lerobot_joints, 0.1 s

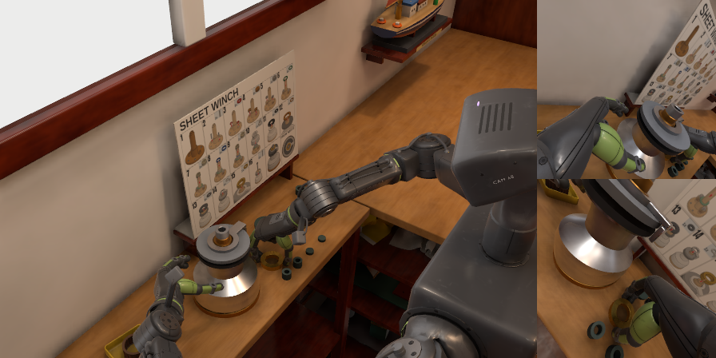R joints 67 40 -83 107 41 -64 54, 507 -105 15, 1 -2 -100, 94 33 0, 51, tips 15 11 125, 24 77 126, 6 77 126, -10 40 66, -22 39 60. L joints 55 50 -67 92 116 -24 23, 545 93 106, -11 -90 -42, -99 12 2, 88, tips 15 4 124, 24 -98 125, 6 -99 125, -10 -40 66, -22 -39 59. Torso joints 371. Base. Camera -53 669 979, 47 -64 -61, -81 -59 0
{"right_j1.pos": 66.8, "right_j2.pos": 40.4, "right_j3.pos": -82.8, "right_j4.pos": 107.1, "right_j5.pos": 40.8, "right_j6.pos": -64.3, "right_j7.pos": 54.2, "right_grip.pos": 53, "right_thumb_x.pos": 15.4, "right_thumb_y.pos": 11.0, "right_thumb_z.pos": 124.5, "right_index_x.pos": 23.8, "right_index_y.pos": 77.2, "right_index_z.pos": 125.5, "right_middle_x.pos": 6.2, "right_middle_y.pos": 77.1, "right_middle_z.pos": 125.6, "right_ring_x.pos": -9.9, "right_ring_y.pos": 39.8, "right_ring_z.pos": 66.1, "right_little_x.pos": -21.5, "right_little_y.pos": 38.8, "right_little_z.pos": 60.0, "left_j1.pos": 54.6, "left_j2.pos": 50.3, "left_j3.pos": -67.2, "left_j4.pos": 92.0, "left_j5.pos": 116.3, "left_j6.pos": -24.4, "left_j7.pos": 22.6, "left_grip.pos": 91, "left_thumb_x.pos": 15.3, "left_thumb_y.pos": 4.5, "left_thumb_z.pos": 124.2, "left_index_x.pos": 23.9, "left_index_y.pos": -98.0, "left_index_z.pos": 125.1, "left_middle_x.pos": 6.3, "left_middle_y.pos": -98.7, "left_middle_z.pos": 125.3, "left_ring_x.pos": -9.8, "left_ring_y.pos": -39.9, "left_ring_z.pos": 65.8, "left_little_x.pos": -21.6, "left_little_y.pos": -38.8, "left_little_z.pos": 59.4, "t1.pos": 371.2, "forward.pos": 0.0, "left.pos": 0.0, "turn_left.pos": 0.0}

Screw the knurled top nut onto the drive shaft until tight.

{"right_j1.pos": 67.0, "right_j2.pos": 40.3, "right_j3.pos": -83.0, "right_j4.pos": 106.6, "right_j5.pos": 41.9, "right_j6.pos": -63.8, "right_j7.pos": 52.6, "right_grip.pos": 51, "right_thumb_x.pos": 15.3, "right_thumb_y.pos": 11.1, "right_thumb_z.pos": 124.5, "right_index_x.pos": 23.8, "right_index_y.pos": 72.2, "right_index_z.pos": 125.6, "right_middle_x.pos": 6.2, "right_middle_y.pos": 76.6, "right_middle_z.pos": 125.4, "right_ring_x.pos": -9.9, "right_ring_y.pos": 39.9, "right_ring_z.pos": 65.6, "right_little_x.pos": -21.1, "right_little_y.pos": 39.2, "right_little_z.pos": 59.6, "left_j1.pos": 54.6, "left_j2.pos": 50.3, "left_j3.pos": -67.2, "left_j4.pos": 92.0, "left_j5.pos": 116.3, "left_j6.pos": -24.4, "left_j7.pos": 22.6, "left_grip.pos": 92, "left_thumb_x.pos": 14.8, "left_thumb_y.pos": 5.0, "left_thumb_z.pos": 124.2, "left_index_x.pos": 24.0, "left_index_y.pos": -98.8, "left_index_z.pos": 125.2, "left_middle_x.pos": 6.4, "left_middle_y.pos": -99.2, "left_middle_z.pos": 125.3, "left_ring_x.pos": -9.9, "left_ring_y.pos": -39.9, "left_ring_z.pos": 65.7, "left_little_x.pos": -21.1, "left_little_y.pos": -39.3, "left_little_z.pos": 59.2, "t1.pos": 371.1, "forward.pos": 0.0, "left.pos": -0.2, "turn_left.pos": 0.0}
